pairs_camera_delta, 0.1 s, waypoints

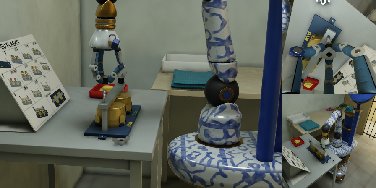R -111 -47 1211, -5 97 25, -99 -7 10, 18, tips 0 -18 145, 14 8 145, -14 8 145. Base. Camera 420, 2 -97 -24

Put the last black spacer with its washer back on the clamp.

position x=+0 y=+4 z=+1 rotation rx=+0.0 ry=-0.1 rz=+0.8 grip=-15 thumb thumb_x=+0 thumb_y=+3 thumb_z=-2 index index_x=-5 index_y=-3 index_z=-2 middle middle_x=+5 middle_y=-3 middle_z=-2 | base forward=+0 left=+0 turn_left=+0.0
